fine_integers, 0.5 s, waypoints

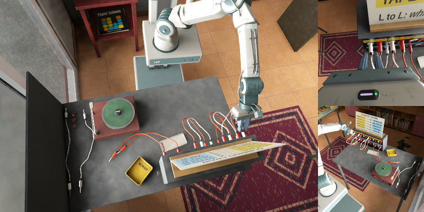R 682 264 148, 55 6 -83, 11 -99 -1, 18. Camera 881 -193 1020, -37 9 -93, 12 99 5
68227,26374,14762,-29674,-1535,-8984,1845

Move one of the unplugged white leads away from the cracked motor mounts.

67160,26360,16098,-29516,-1618,-9268,1844
